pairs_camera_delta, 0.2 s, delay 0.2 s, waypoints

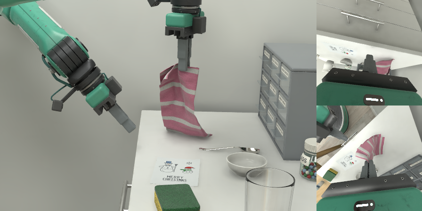R 60 -93 1218, -2 96 27, 47 -23 85, 2. L -66 47 1205, 63 74 25, -5 -28 96, 0. Camera 440, 2 -96 -28

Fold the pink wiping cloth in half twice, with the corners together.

R: position x=-5 y=-36 z=-18 rotation rx=+0.2 ry=-0.1 rz=+0.1 grip=-2 | L: position x=+1 y=+0 z=+0 rotation rx=+0.0 ry=+0.3 rz=+0.1 grip=+1
